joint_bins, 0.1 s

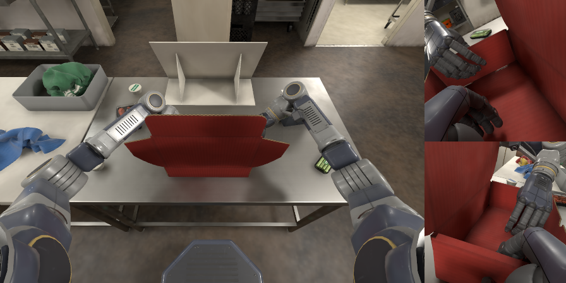R joints 31 54 -59 54 95 -100 -63, 457 -125 44, -46 15 -88, 3 99 15, 3, tips 21 40 121, 23 58 125, 5 58 123, -12 59 120, -28 60 109. L joints 32 55 -76 68 97 -76 -58, 464 48 21, -23 -11 -97, -4 99 -11, 29, tips 14 -25 125, 21 -69 125, 4 -68 125, -13 -69 122, -28 -72 109. Torso joints 514. Base. Head 0 55. Camera 100 -1 605, 57 0 -82, 0 -100 0

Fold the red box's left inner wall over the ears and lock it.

128 128 128 127 128 128 127 0 127 126 130 128 130 129 128 128 128 128 129 129 128 128 128 128 128 128 128 128 128 128 91 128 128 128 128 128 128 128 128 128 128 128 128 128 128 128 128 128 128 128 128 128
